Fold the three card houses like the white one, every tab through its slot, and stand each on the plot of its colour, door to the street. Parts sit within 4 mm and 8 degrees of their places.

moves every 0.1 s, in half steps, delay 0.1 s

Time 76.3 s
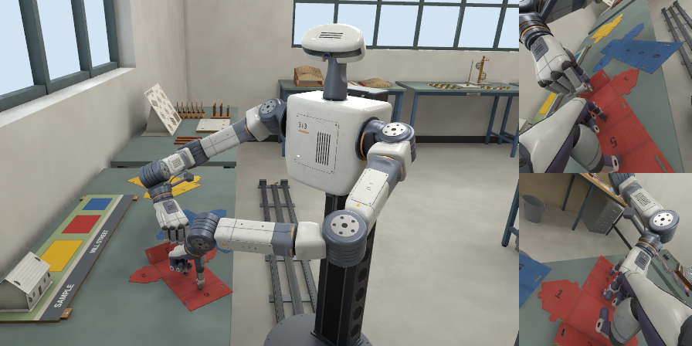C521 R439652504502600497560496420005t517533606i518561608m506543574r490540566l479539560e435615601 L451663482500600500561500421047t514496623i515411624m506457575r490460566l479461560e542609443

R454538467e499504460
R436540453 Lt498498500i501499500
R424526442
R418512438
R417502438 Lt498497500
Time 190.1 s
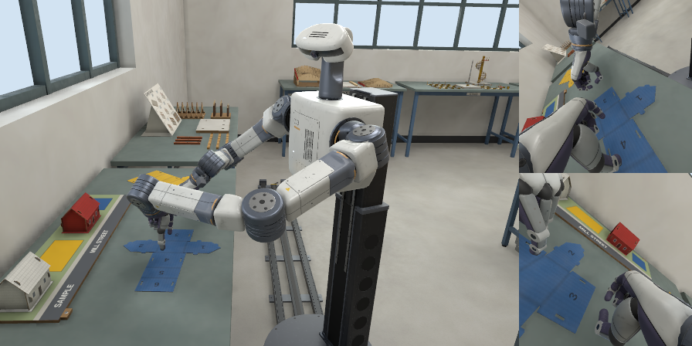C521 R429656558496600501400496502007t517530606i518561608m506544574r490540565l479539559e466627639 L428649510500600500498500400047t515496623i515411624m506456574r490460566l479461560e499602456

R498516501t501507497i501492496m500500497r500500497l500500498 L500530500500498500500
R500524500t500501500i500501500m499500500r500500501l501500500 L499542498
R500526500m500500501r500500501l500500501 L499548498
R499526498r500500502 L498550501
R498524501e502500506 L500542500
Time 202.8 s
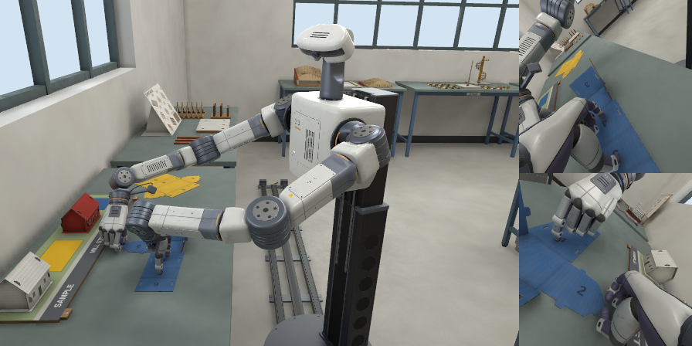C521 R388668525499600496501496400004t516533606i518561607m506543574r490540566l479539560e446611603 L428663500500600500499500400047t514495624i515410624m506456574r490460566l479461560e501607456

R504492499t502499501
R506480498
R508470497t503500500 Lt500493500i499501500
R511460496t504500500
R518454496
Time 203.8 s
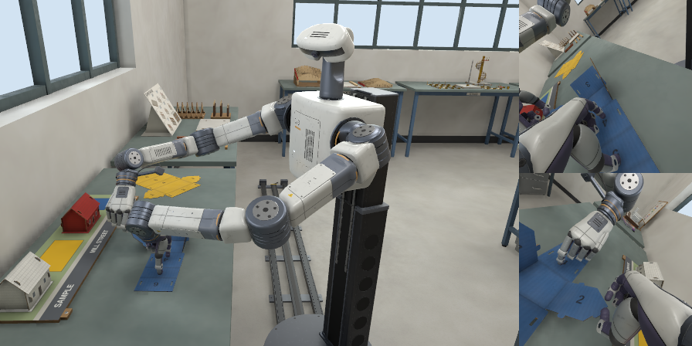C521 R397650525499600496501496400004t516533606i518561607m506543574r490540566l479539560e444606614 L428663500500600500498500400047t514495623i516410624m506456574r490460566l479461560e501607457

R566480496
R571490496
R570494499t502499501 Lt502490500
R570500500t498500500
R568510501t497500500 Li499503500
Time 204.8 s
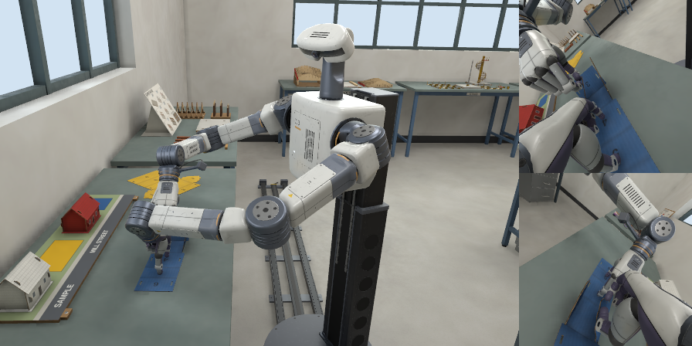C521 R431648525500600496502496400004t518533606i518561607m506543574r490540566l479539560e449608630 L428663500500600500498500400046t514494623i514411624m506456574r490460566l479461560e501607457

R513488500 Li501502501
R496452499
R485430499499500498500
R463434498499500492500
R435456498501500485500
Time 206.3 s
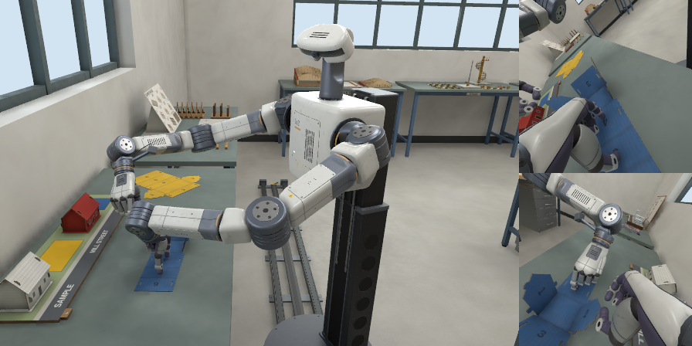C521 R405639525530595496500496400004t518533606i518561607m506543574r490540566l479539560e442601610 L428663500500600500499500400044t515492623i515411624m506456574r490460566l479461560e501607456

hold
R499516503501502497500 Li501500501
R502528506500504494500
R504530505
R503522501
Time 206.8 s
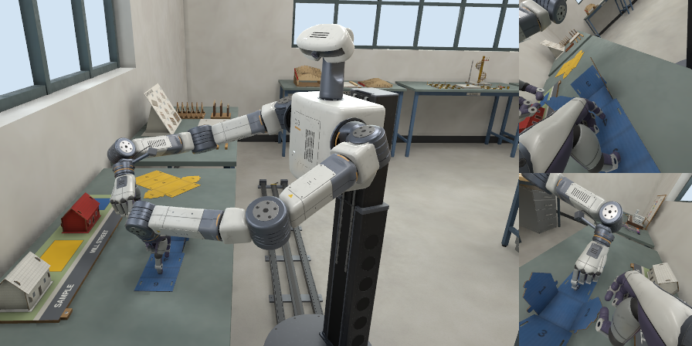C521 R406641525532595496499496400004t518533606i518561607m506543574r490540566l479539560e443603610 L428663500499600500499500400043t515492623i515411624m506456574r490460566l479461560e501607456

R500514500 Lt500494500
R502510499501500502500 Li501500500
R512504498501500510500
R525500498501500521500
R534500499502500529500
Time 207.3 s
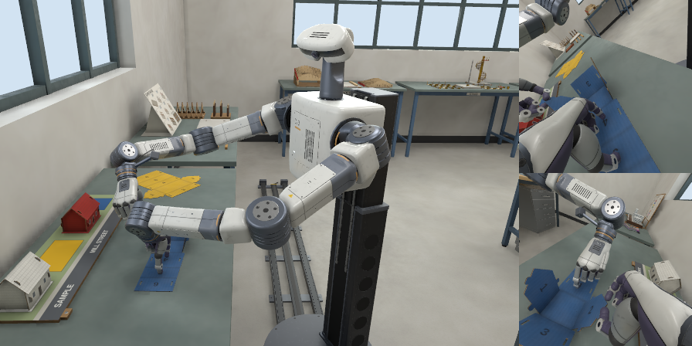C521 R407644526530595496498496400004t517533605i518561607m506543574r490540566l479539560e443604612 L428663500500600500499500400044t515492623i515411624m506456574r490460566l479461560e501607456

R538502499501500534500t500499502e509496556
R537506497501500534500
R534512499499498528500
R521518499500498517500 Li501499500
R506522500
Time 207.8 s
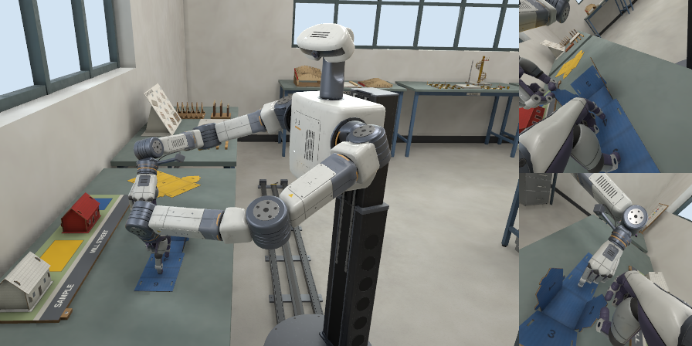C521 R415642526502600496499496400004t517533605i518561607m506543574r490540566l479539560e445604625 L428663500499600500499500400044t514492623i515411624m506456574r490460566l479461560e501607456

Rt501499503i500500501 Lt501494501
R497522499
Rt501498504
hold
hold
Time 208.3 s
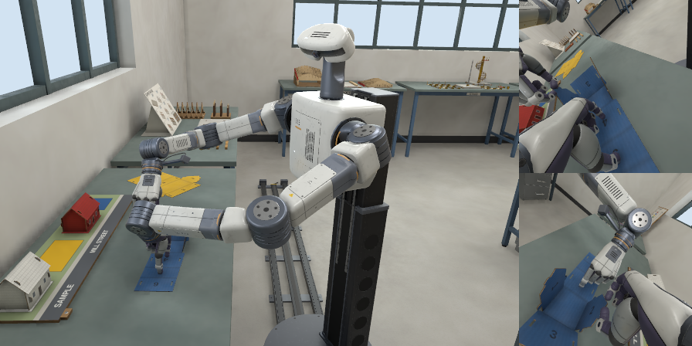C521 R416642526499600496500496400004t517533605i518562608m506543574r490540566l479539560e446604626 L428663500499600500499500400044t514492624i515411624m506456574r490460566l479461560e501607457

R497524499t501498504 L500516500
R497526499 L501504502502498499500
Rt501498505 L508484510499484503500t501495500
Ri500499500 L516462520498470507500
L523450528499464509500t500505500i499500500e541488443
Rt501497505 L524452532498462511500t500508500
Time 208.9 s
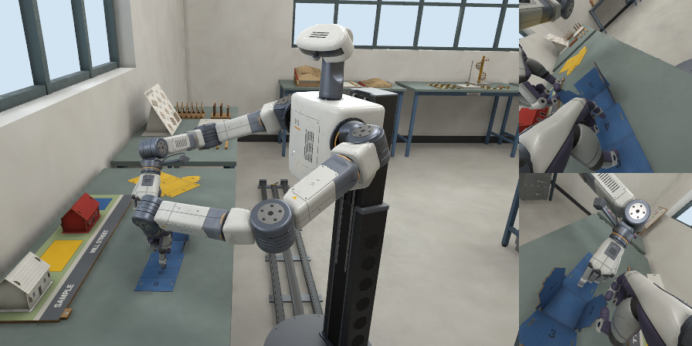C521 R415642526499600495500495400004t517533605i518562608m506543574r490540566l479539560e446604626 L429659502497600498509498400039t515487624i516410624m506456574r490460566l479461560e505607451

L524460536497462510500
L523464541499462509500t501504499
L526468542499462509500
Ri500498500 L526470542498462511500
L523474547497462510500
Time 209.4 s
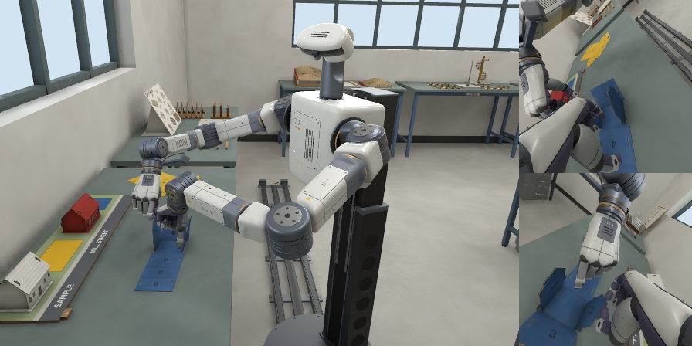C521 R415642526499600496500496400004t517533605i518562608m506543574r490540566l479539560e446604626 L436648512489599493542498409047t515495623i515410624m506456574r490460566l479461560e512603441

L516480552496462508500
L506488557498468507500
L499496562500476506500
Rt502498504 L496500567
L497502569500496500500
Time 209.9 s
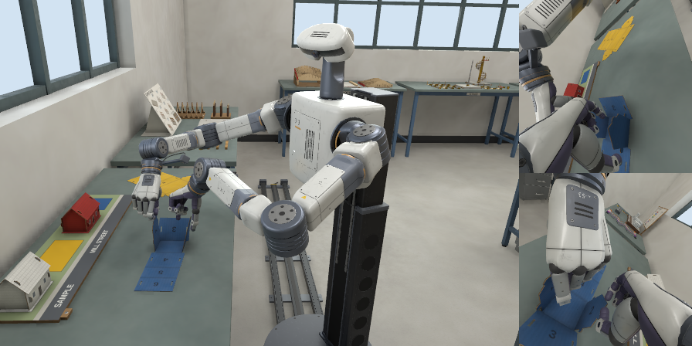C521 R416642526499600496500496400004t517533606i518561608m506543574r490540566l479539560e446604626 L440643526484598487566501425047t516495623i515410624m506456574r490460566l479461560e509604445

L495506570
L494514566
Ri500499499 L491530546
L487542522e493514522
L487544505
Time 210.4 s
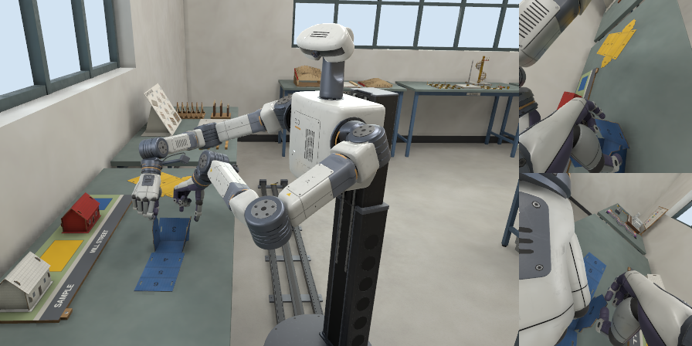C521 R416642526499600496500496400004t517533606i518561608m506543574r490540566l479539560e446604626 L440645542484598486568501426047t516495623i515410624m506456574r490460566l479461560e501608458

Rt502498504 L488534496
L490520489
L489508481
Ri500498500 L487498475
Rt501498504 L484492474
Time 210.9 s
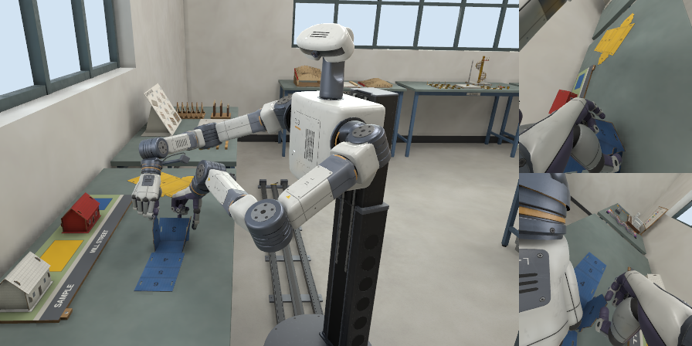C521 R415642526499600496500496400004t518533605i518561607m506543574r490540566l479539560e446604626 L438652542484598486568501426047t516495623i515410624m506456574r490460566l479461560e502610458

L483490476
Rt501498503 L481492477
L481496477
L484498478
L488500485
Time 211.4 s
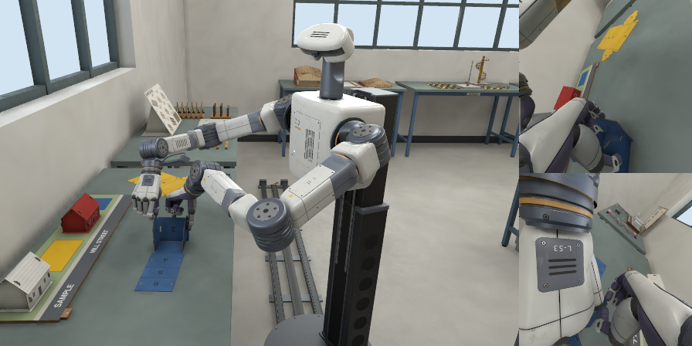C521 R416642526499600496500496400004t518533605i518561608m506543574r490540566l479539560e446604626 L434649536484598486568501426047t516495623i515410624m506456574r490460566l479461560e503608455

L492500490
Rt500499503 Li500501500
hold
Ri500499500
hold
hold
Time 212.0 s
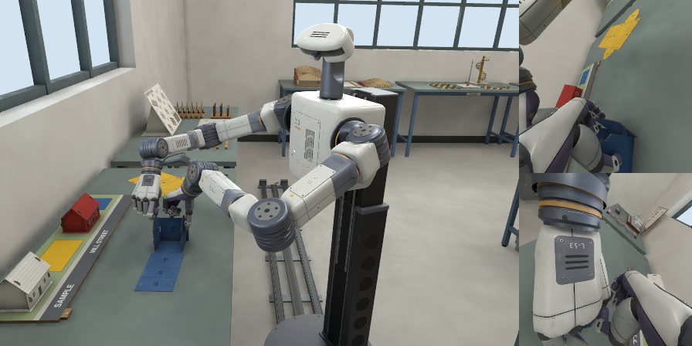C521 R416642526499600496500496400004t518533605i518561607m506543574r490540566l479539560e446604626 L433649534484598486568501426047t516495623i515411624m506456574r490460566l479461560e503607454

hold
Ri500499501
L493504498
hold
L495504498
hold
Rt499499503 L497504497
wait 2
R502526499
L496502495
L497502491
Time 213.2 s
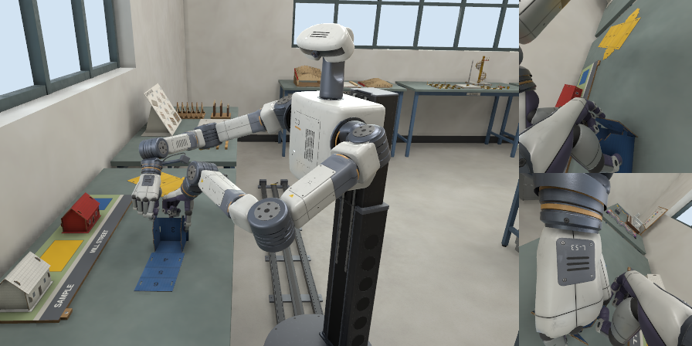C521 R416642526499600495500495400004t517533605i518561608m506543574r490540566l479539560e446604626 L433649534484598486568501426047t516495623i515411624m506456574r490460566l479461560e503607454

L497502484
L496502482
Rt500500503 L497504486
L497504491
hold
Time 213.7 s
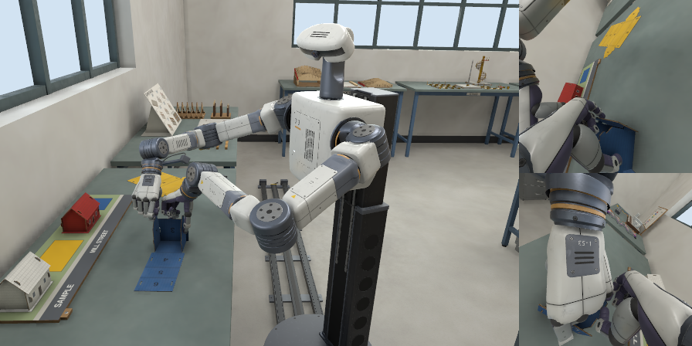C521 R416642526499600495500495400004t517533605i518561608m506543574r490540566l479539560e446604626 L433649531484598486568501426047t516495623i515411624m506456574r490460566l479461560e504607452

hold
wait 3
R502526499i499499501 L497502497
L496502495
L497502491
L497502491
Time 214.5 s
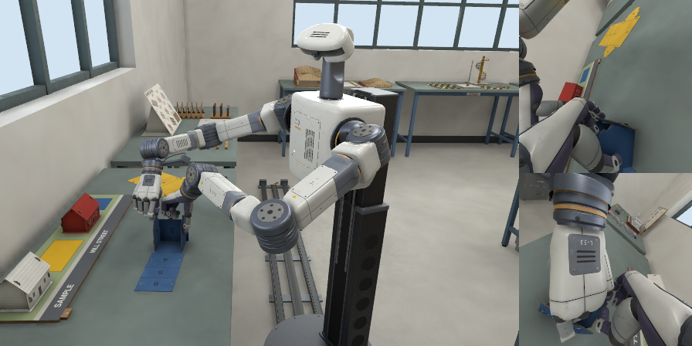C521 R416642526499600495500495400004t517533605i518561608m506543574r490540566l479539560e446604626 L433649530484598486568501426047t516495623i515411624m506456574r490460566l479461560e505607452

L497502491
hold
L495504493
hold
hold
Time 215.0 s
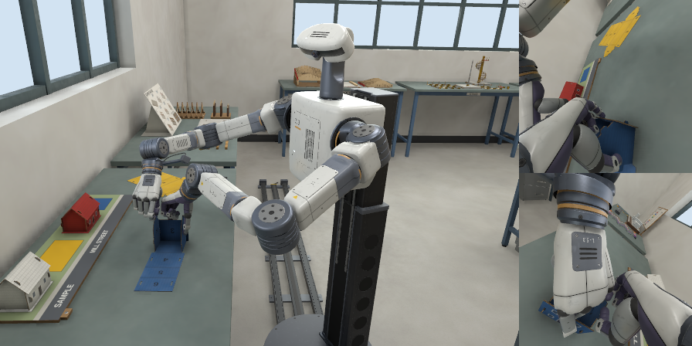C521 R416642526499600495500495400004t517533605i518561608m506543574r490540566l479539560e446604626 L433649529484598487567501426047t516495623i515410624m506456574r490460566l479461560e505607451

hold
L496502501
Rt500501502 L496502506
L494504506i500502500
Li500501500
Lt499500500
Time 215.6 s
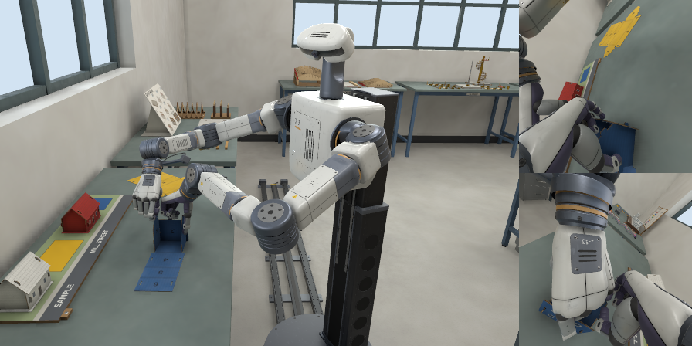C521 R416642526499600495500495400004t517533605i518561608m506543574r490540566l479539560e446604626 L433649530484598486568501426047t516496623i515411624m506456574r490460566l479461560e505607452

Ri500499500
Li500499500
hold
Lt497500500
hold
Ri500498501
L495502498
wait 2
L497502499t501500501i500500501
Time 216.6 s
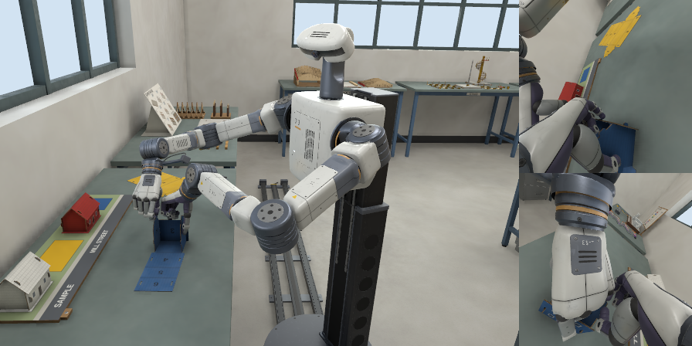C521 R416642526499600495500495400004t517533605i518561608m506543574r490540566l479539560e446604626 L433649530484598486568501426047t513496623i515411624m506456574r490460566l479461560e505607452

L501500504t502505502i500496502
R500524500t500498503i499501501 L505496509i500496501
R499516498 L507480508
R499506498t500497503i499502500 L506460504
R499492498 L501444502t500499499
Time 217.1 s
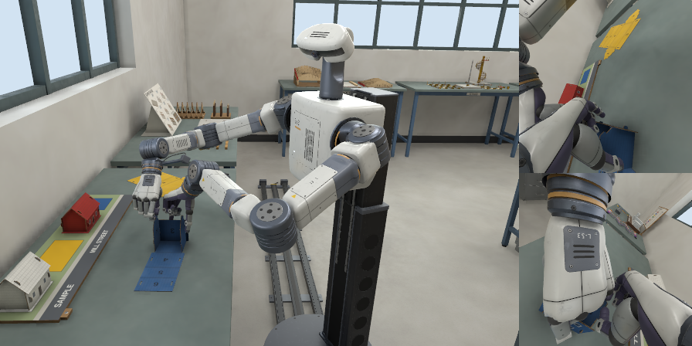C521 R416642526499600496500496400005t517533605i518562609m506543574r490540566l479539560e446604626 L434646531484598486568501426055t515501625i515407625m506456574r490460566l479461560e504607452

R499480498499502498500t500499502i500498499 L500442500t500497499i500505498e486462496
R503476503493512492500t500501501i500498500 L501458497t500493496i500513486
R507480513486524486500t500502499 L502480495t500490490i501514483
R510488516483530483500 L501494496t501487483i501510485
R508490516481530483500 L501496496i502509494
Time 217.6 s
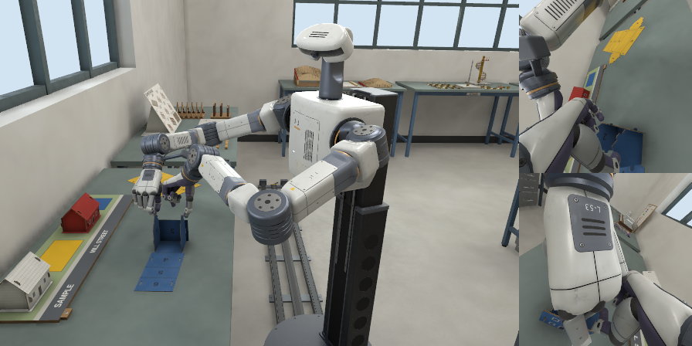C521 R417637527506599490489491401005t517532607i518561608m506543574r490540566l479539560e446603629 L434636531484598487568501426037t515491618i516421611m506456574r490460566l479461560e502600451

R508494516481530483500 L501496496502496499500t501489491i501510499
R509496518483530483500 L502496493504492499500t500490497i501512500
R511500519483530483500 L502496495509484497500t501489499i501511500
R511504519483530483500 L502496493513478495500t501491500i501505500
R511506519483530481500 L502496493513476495500t501494500i501504500
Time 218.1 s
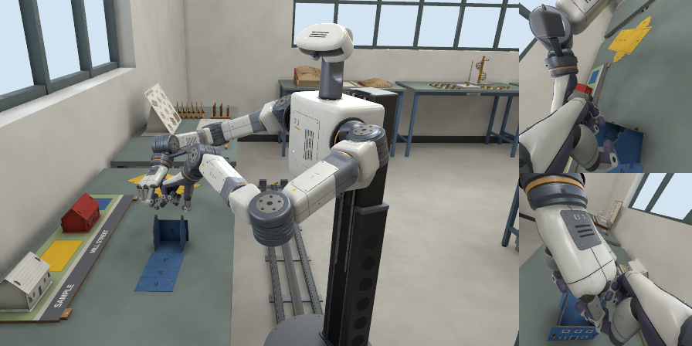C521 R420636531515595472461480410005t517532607i518561608m506543574r490540566l479539560e452606640 L435635530487599490573503432013t517475607i518437608m506456574r490460566l479461560e503600450

R510508518483530481500 L502496493513476495500t500494500i500502500
R510510516483530483500e526504537 L502498493513474495500t499504499i500503499l500500499
R511514513483530483500e525504536 L502498493515474495500t500501500i500501500l500500499
R512516511481530483500 L502500493515476495500t500501500l500501500
R515516507481530483500 L502500493513476495500t501497499i501502499m500500499r500500499l500500499
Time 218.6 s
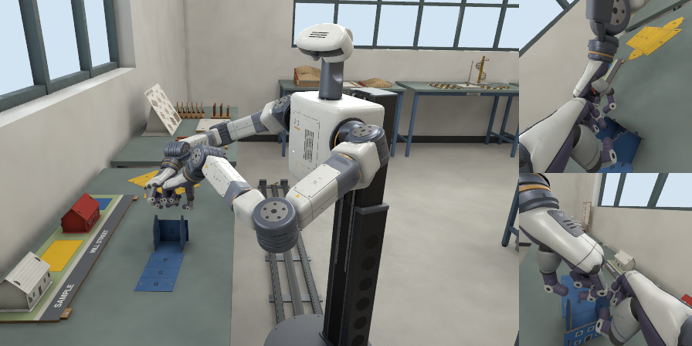C521 R423638534520586453435476428005t517532607i518561608m506543574r490540566l479539560e459608650 L435634528492600500587507451009t517472607i518439608m506456574r490460566l479461559e506604449

R514516504483530483500 L502502493513476493500t501496500i500499500m500501500r499500500l500500501
R513516502483530483500 L502504493513476495500t500499499i500501499m500501500r499500500l500499500
R513518500483528483500 L502506493513476495500t500497499i500503499m500500498r500500498l500500499
R516518497483530481500 L502506493515474495500t500500499i500501500m500499500r501500500l501500500
R513518495483530481500 L502506495515474495500t500497499i500502499m500499499r501500499l501500499
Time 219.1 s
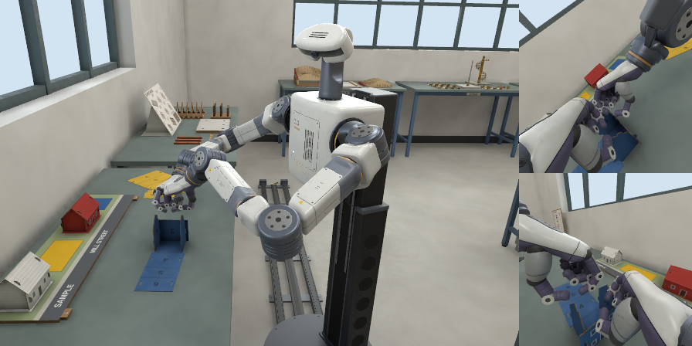C521 R426642534517574436415478451005t517532607i518561608m506543574r490540566l479539560e467615655 L436635527496599511596507472003t518468605i519441607m506457573r490460565l478461559e508608448

R514518497483530483500 L502508495513476495500t500500501i499497501m500500502r500500501l500500501
R514518497483530483500 L502506495513476495500m500500501l500500501
R511516496484528485500 L502506495513476495500
R508518497488518489500 L502506495511478496500
R502518499 L501506496509482497500
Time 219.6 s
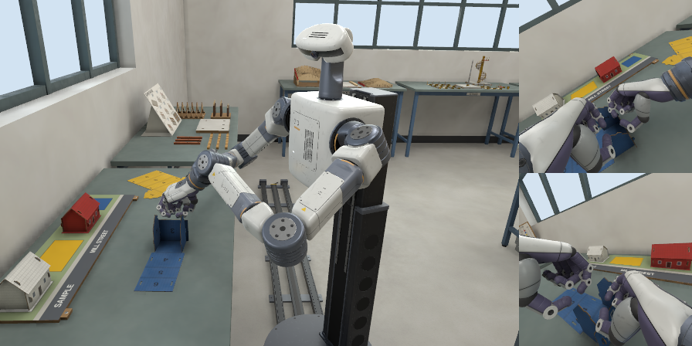C521 R429646533510562422404486477005t517532607i518561608m506543574r490540566l479539560e480630652 L437636526496597523600505494004t518467606i518439608m506456574r490460566l479461560e511613449

R500518500500502500500 L499506496506490498500e504502499
R499514498t500500499 L499504498
R499518498t499500500
R499522496
R499522496t497499502
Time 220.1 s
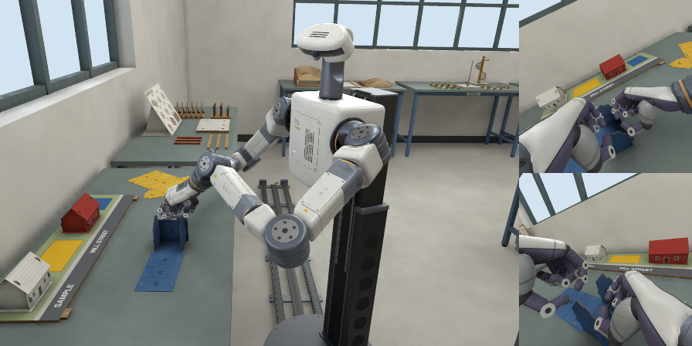C521 R429648533508560421403486479003t521534605i518561608m506543574r490540566l479539560e483633651 L437637526496597526600504501004t518467606i518439608m506456574r490460566l479461560e512614449

R499522496t495498503
R499522496 L497502499
Rt493497503
Rt493496504
Rt492495504
R497522497t491495504
Rt490495504
Rt489495504 L495502498
Rt489495504 L493504498
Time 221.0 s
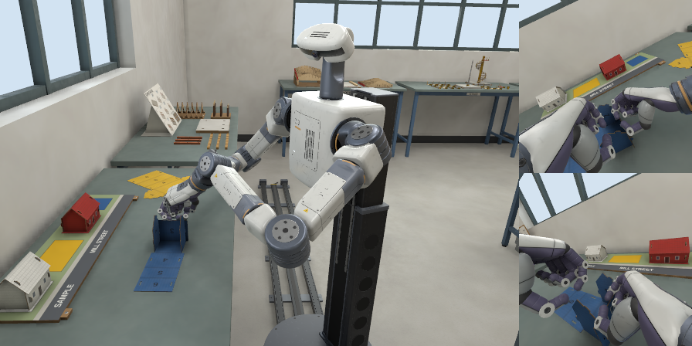C521 R429648532508560420403486479003t521535604i518561608m506543574r490540566l479539560e483634651 L437637526496597526600504500004t518467606i518439608m506456574r490460566l479461560e512614449

Rt488494504
L493512498
Rt488493504 L495528498
Rt488493504 L495538498
L497536499
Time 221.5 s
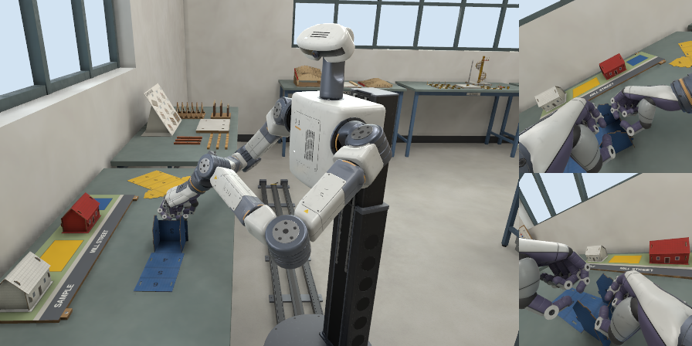C521 R429648532508560420403486479003t519534605i518561608m506543574r490540566l479539560e483633651 L437639526496597526600504500004t518467606i518439608m506456574r490460566l479461560e513615449

Rt487493503 L496524499
hold
Rt487493502
Rt487492503
Rt487492502 Lt500495500i501505500
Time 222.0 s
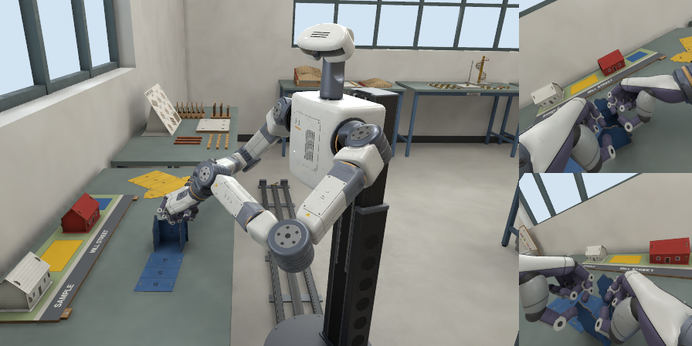C521 R429648532508560420403486479004t518534604i518561608m506543574r490540566l479539560e483634650 L437644525496597526600504500004t518467606i518439608m506456574r490460566l479461560e514618449

hold
Rt488493501 Li501505500
Rt488492502 Li500505500
Rt489493501 Li500505500
Rt489493503 Lt500499500i500505500
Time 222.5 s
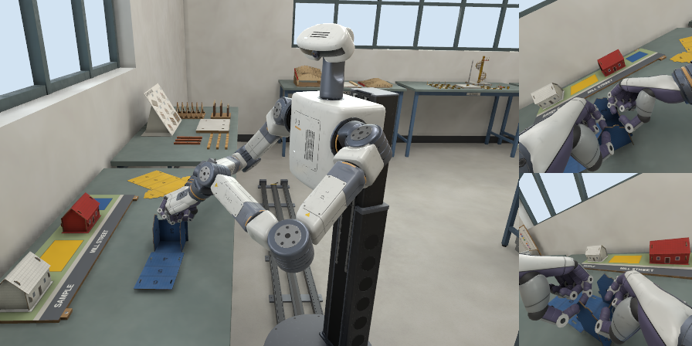C521 R429648532508560421403486479005t517532602i518561608m506543574r490540566l479539560e483634650 L437644525496597526600504500000t518462606i519445608m506456574r490460566l479461560e514618449

Lt500498500i500500499
L497504499t500500499i500501499
Rt490493503 Lt500499499i500502499m500500498r500500498l500500498
Lm500500497r500500497
Lm500500497l501500497
Lt500498499i500502499m500500497r500499497
Rt491493503 Lm500500497l500499498
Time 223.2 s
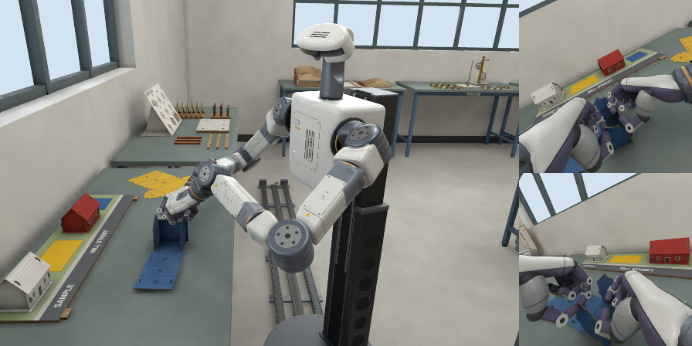C521 R429648532509560421403487479006t517531602i518561608m506543574r490540566l479539560e483633650 L437644525496597526600504500000t518462606i519448608m507456571r490460563l479461557e514618449

hold
Lr500499499l500499499
Rt492493504
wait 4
Rt492493503
hold
hold
hold
Lt500499500
Lt500499500i500501500
Rt492493504 Lt500502500i500498500
Lt500504500i499496500
Lt500508500i499490500m500500501r500500501l500500501
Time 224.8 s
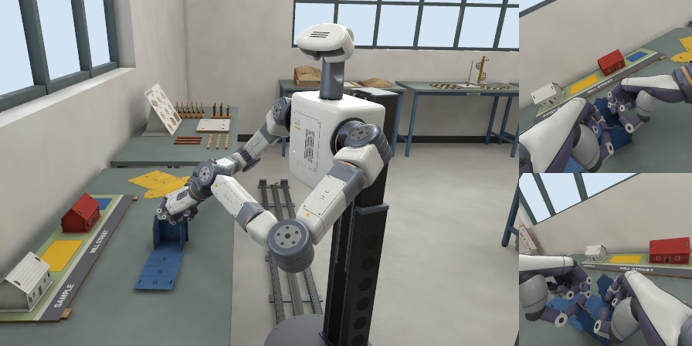C521 R429648532509560421403487479006t519531602i518561608m506543574r490540566l479539560e483633650 L437644525496597526600504500000t517463606i519447608m507456569r490459561l479459555e514618449

Lt500507502m500500502r500500502l500500502
Lt500502500m500501503r500501503
Lm500501503r500501503l500500502
Lm500500503r500501503
L497498499l500501501
L496494499
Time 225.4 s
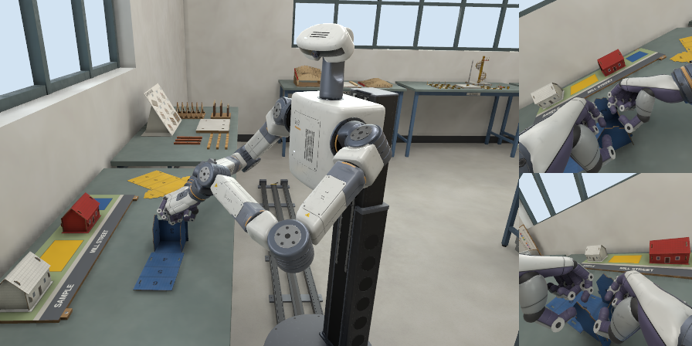C521 R429648532509560421403486479006t519531602i518561608m506543574r490540566l479539560e483633650 L437644525496597526600504500005t517468606i518438608m507457572r490460565l478460558e514618449

L496486499m500500501l500501501
L497480499
L497470499l501500501
L497470499
hold
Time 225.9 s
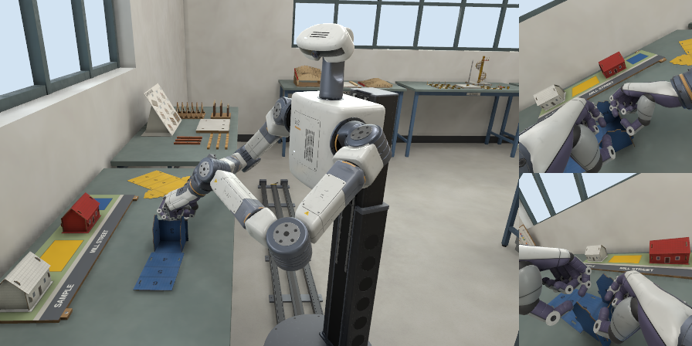C521 R429648532509560421403486479006t519531602i518561608m506543574r490540566l479539560e483633650 L437639525496597526600504500005t517468606i518437608m507457574r490460566l478461559e513616449

L498496501
hold
hold
Rt491493503
L495500491499498498500t500499500i500502499
L491490474496498499500t500497499i500504498m500500498r500500498l500500499
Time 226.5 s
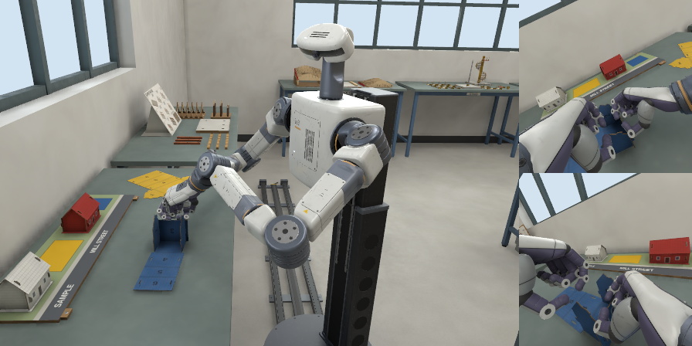C521 R429648532509560421403486479006t519531602i518561608m506543574r490540566l479539560e483633650 L437637525496597526600504500005t517468606i518437608m507457574r490460566l479461559e512615449

L486478450494500500500t500499500i500501499m499500500r499500500l500501500
L484470425491500499500t500500501i500500501e514464461
L482470407491500499500r500500501l500500501e522460454
L479478399492500501500
L478490397494500500500
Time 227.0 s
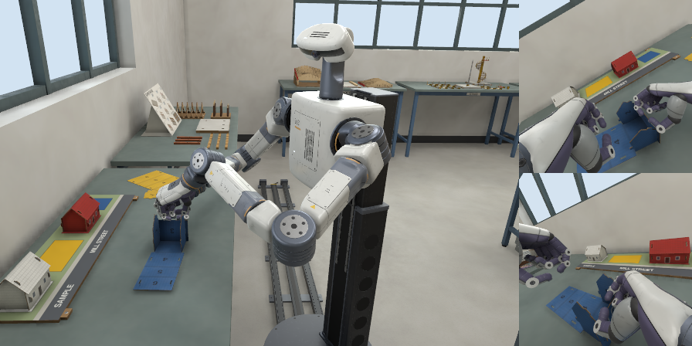C521 R429648532509560421403486479006t519531602i518561608m506543574r490540566l479539560e483633650 L434630508496598519600504501004t517467607i518439608m506457574r490460566l479461560e515608442

L478498397493500498500
L480508397491500499500
L480528403491500499500
L482550415492500501500
L485576433492500501500
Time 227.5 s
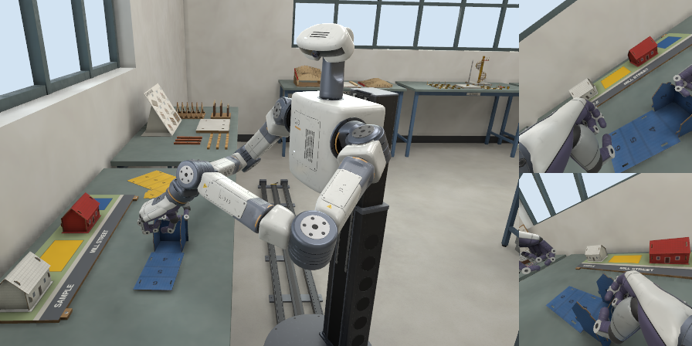C521 R429648532509560421403486479006t519531602i518561608m506543574r490540566l479539560e483633650 L430631485496599513600504500004t517467607i518439608m506457574r490460566l479461560e523604433

Rt490493503 L488592449492500501500
L490600461491500499500e518524502
L491598463491500499500
L492590465492500501500
L492580471492500501500
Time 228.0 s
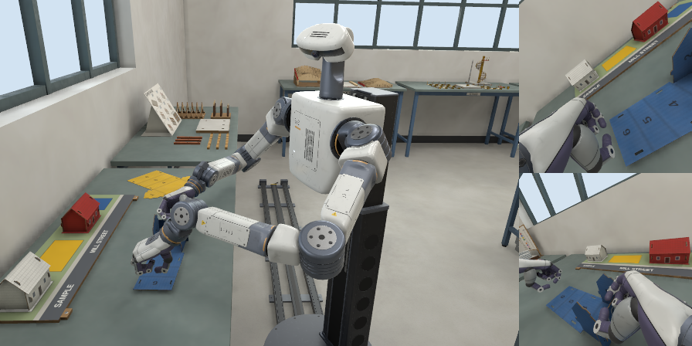C521 R429648532509560421403486479007t519531602i518561608m506543574r490540566l479539560e483633650 L427656470496600505600504500004t517467607i518439608m506457574r490460566l479461560e529610433

L492558477492500501500
L495542485494500500500
hold
L497508499
hold
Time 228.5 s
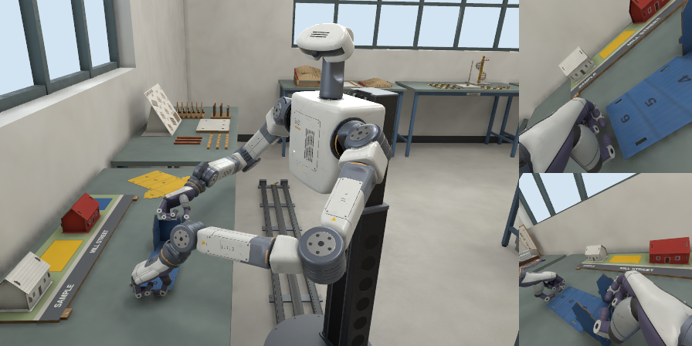C521 R429648532509560421403487479006t519531602i518561608m506543574r490540566l479539560e483633650 L426667466496600500600504500004t517467607i518439608m506457574r490460566l479461560e530615435

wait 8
L498508505
L495514510
L496512512
L497506510
L499504509t500501500
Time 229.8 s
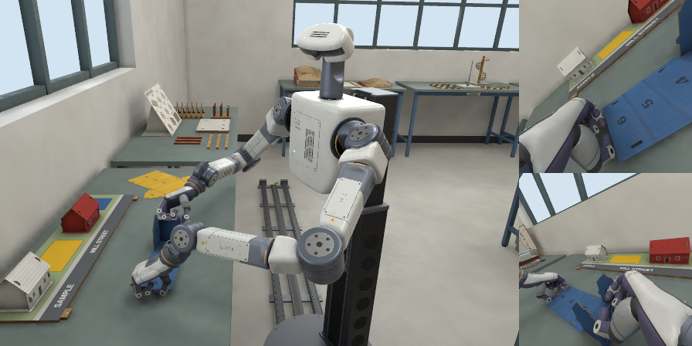C521 R429648532509560421403486479007t519531602i518561608m506543574r490540566l479539560e483633650 L426668467496600501600504500003t517466606i518439608m506457574r490460566l479461560e529615436

L498504507
L498500505
L496494508
L496484508t501501500
L497476510i500500499
